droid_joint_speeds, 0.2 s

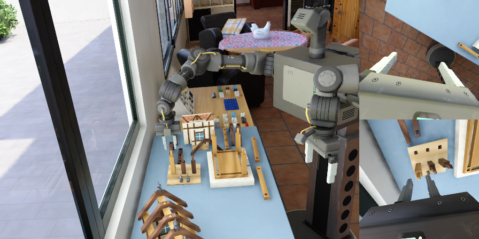R joints 104 18 -127 63 -67 27 74, 653 -276 174, 0 1 -100, -87 48 1, 34. L joints 143 51 -132 116 -78 28 131, 442 400 335, 0 0 -100, -26 -97 0, 110. Torso joints 722. Base. Camera 1198 1054 978, -38 -82 -42, -89 45 -10

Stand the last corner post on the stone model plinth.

[-0.01, -0.02, -0.01, -0.05, 0.00, 0.02, -0.02, 0.69, 0.00, 0.00, 0.00, -0.01, 0.00, 0.00, -0.01, 0.00, 0.000, 0.000, 0.000, 0.00]
